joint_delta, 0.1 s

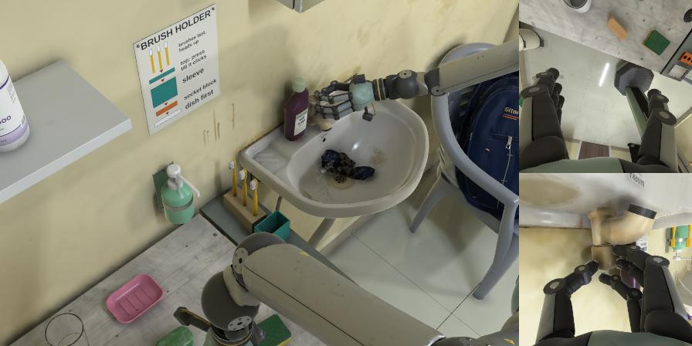R joints 78 64 -121 80 23 9 -1, 719 -377 177, 84 44 -31, -46 89 1, 25, tips 0 -19 142, 23 19 145, 0 23 145, -23 -5 141. L joints -18 133 9 108 -62 34 -142, 458 444 340, 0 0 -100, 0 -100 0, 126, tips 0 76 145, 23 -74 147, 0 -74 147, -23 -74 147. Torso joints 856. Base. Camera 232 756 1259, 34 -57 -75, -85 -53 1

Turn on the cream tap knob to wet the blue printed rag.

R495493510526499426499486t500506499i500493499m500492499r500505503 L494502501495502501499500
